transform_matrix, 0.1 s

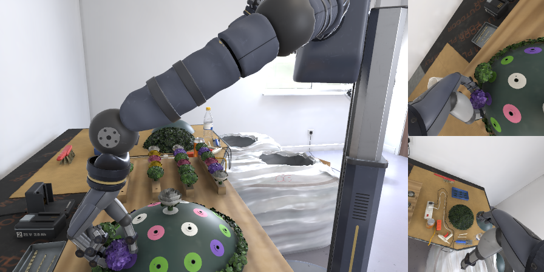R 456 -393 604, 0 0 -100, 100 0 0, 96, tips 15 -12 123, 21 106 124, 4 106 125, -13 107 122, -28 104 102. L 364 679 154, -40 -11 -91, -85 -33 42, 40, tips 15 -19 124, 23 -73 126, 7 -73 125, -10 -42 56, -22 -42 51. Base. Camera 71 1004 471, 36 -90 -24, -93 -37 1
right matrix: -0.001 1.000 -0.001 0.456 1.000 0.001 0.000 -0.393 0.000 -0.001 -1.000 0.604; gripper: 0.096; thumb: 0.015 -0.012 0.123; index: 0.021 0.106 0.124; middle: 0.004 0.106 0.125; ring: -0.013 0.107 0.122; little: -0.028 0.104 0.102
left matrix: 0.343 -0.849 -0.403 0.364 -0.939 -0.325 -0.115 0.679 -0.033 0.417 -0.908 0.154; gripper: 0.040; thumb: 0.015 -0.019 0.124; index: 0.023 -0.073 0.126; middle: 0.007 -0.073 0.125; ring: -0.010 -0.042 0.056; little: -0.022 -0.042 0.051
base: 0.000 0.000 0.000

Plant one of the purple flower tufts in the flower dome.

right matrix: -0.001 1.000 0.000 0.456 1.000 0.001 0.000 -0.393 0.000 0.000 -1.000 0.604
left matrix: 0.344 -0.848 -0.402 0.365 -0.938 -0.326 -0.114 0.684 -0.034 0.417 -0.908 0.160; gripper: 0.045; thumb: 0.014 -0.016 0.124; index: 0.023 -0.077 0.126; middle: 0.007 -0.077 0.125; ring: -0.011 -0.042 0.056; little: -0.021 -0.041 0.051
